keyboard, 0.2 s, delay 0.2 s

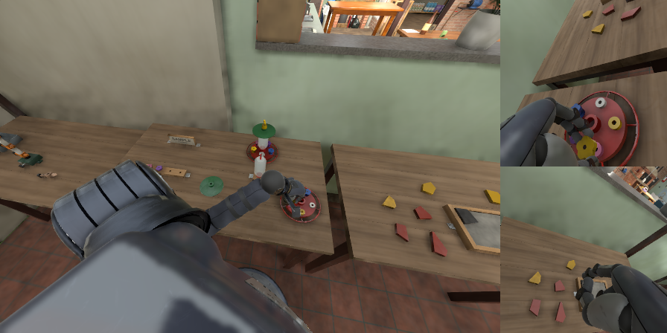R 534 264 113, 0 100 0, 66 0 75, 0, tips 33 78 94, 29 110 122, 5 40 64, -10 38 58, -22 37 54. L 166 611 303, 0 100 1, -89 0 -45, 22, tips 16 -29 124, 25 -65 125, 5 -66 125, -10 -43 56, -22 -42 51. Base. Head 41 52. Camera 1504, 0 79 62, 100 0 0

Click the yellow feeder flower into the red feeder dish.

L> d13 f4 s5 e1 x15
